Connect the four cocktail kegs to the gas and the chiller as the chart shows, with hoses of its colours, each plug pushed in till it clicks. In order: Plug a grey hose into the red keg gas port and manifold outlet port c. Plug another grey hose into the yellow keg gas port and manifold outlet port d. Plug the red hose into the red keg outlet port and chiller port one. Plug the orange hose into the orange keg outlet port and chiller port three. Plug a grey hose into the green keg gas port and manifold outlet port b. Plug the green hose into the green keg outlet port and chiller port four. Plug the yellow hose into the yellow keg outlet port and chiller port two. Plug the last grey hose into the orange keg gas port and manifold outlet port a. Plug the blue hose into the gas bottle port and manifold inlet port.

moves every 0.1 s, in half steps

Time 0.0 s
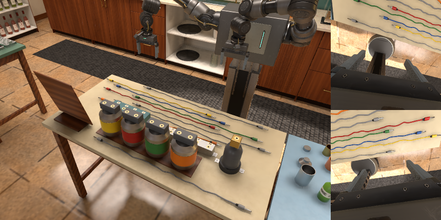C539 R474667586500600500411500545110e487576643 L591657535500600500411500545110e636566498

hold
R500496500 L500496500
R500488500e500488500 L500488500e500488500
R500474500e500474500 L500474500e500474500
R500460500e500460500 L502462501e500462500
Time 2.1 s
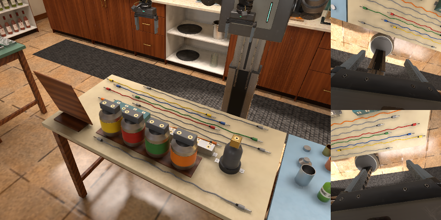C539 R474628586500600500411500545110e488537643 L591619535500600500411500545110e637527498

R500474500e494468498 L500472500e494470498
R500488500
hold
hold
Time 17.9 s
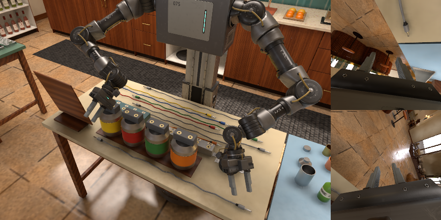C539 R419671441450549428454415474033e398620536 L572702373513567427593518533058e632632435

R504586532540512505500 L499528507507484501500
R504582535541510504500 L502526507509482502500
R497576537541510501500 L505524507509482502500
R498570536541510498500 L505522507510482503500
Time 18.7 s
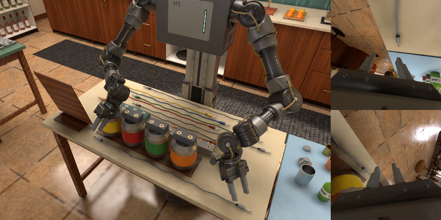C539 R418699455446579471449442437033e424655545 L573711374526577442580516557058e622648444

R494544532539504489500 L509514502513482503500
R492538530539502489500 L507514504513482506500
R494534529539500486500 L509512502513482506500
R495532527538498483500 L507512504515482505500
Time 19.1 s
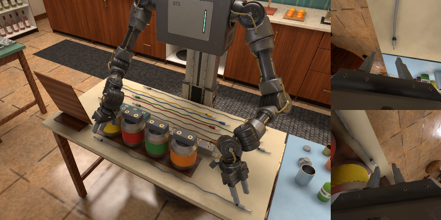C539 R417707461454589494444466425033e436662542 L575713375530583453572512568058e616654448

R495528525538496483500 L507510504515480505500
R495526525537496482500 L505510504516480506500
R495522525535494480500 L506510502516480506500
R495522525537494479500 L506510502516482506500
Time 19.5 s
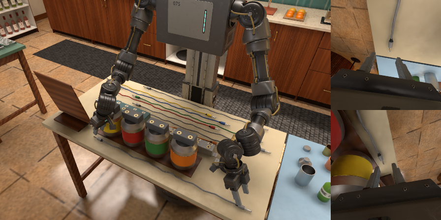C539 R416712466466593515444493417033e444663535 L576715375532589467562507578058e608657450

R493522523535492480500 L507510504515482507500
R492522522534492479500 L507512504516482506500
R492524522528494479500 L507518501515484505500
R493526518523494483500 L503522500510488503500
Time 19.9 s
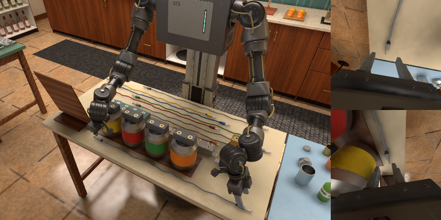C539 R415717470478592534449519416033e445659526 L578718376531593480553501585058e601658449

R495528512513496490500 L503524500506492502500
R497524503 L502522501
R502516501 L502516501
R500506500
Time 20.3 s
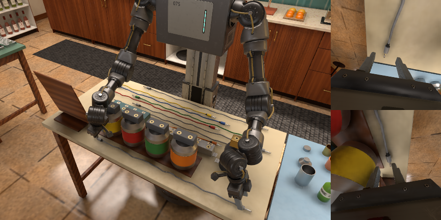C539 R414721471480591537451524416033e445658524 L578723376531593482550500586058e600657448

hold
hold
hold
R498510499503498505492 L499510502495500493468
R498522499508496512500 L499522502492500488500
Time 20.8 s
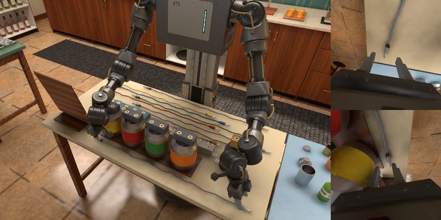C539 R414722471479590538451524416031e445657523 L578723376532593481550500586058e600657448

R498534499511496518500 L499534502490500484500
R498538496510496516500 L499538502490500484500
R497534497507496514500 L499534502492500485500
R497526500505496510500 L500526500493500489500
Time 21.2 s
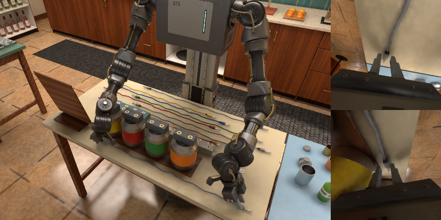C539 R414728470469585543451524416025e444653517 L578730376542587476550500586026e599655445

R497518503502498507500 L503518500495500493500
R499510502 L502512501
R500506500
R501504498
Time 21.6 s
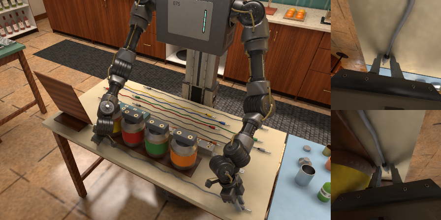C539 R413731471466583544451524416025e445652515 L578732376545585474550500586025e598654444

R498504493496500502500
R496504489490500505500
R492506485485500508500 L499506502
R492506485484500510500
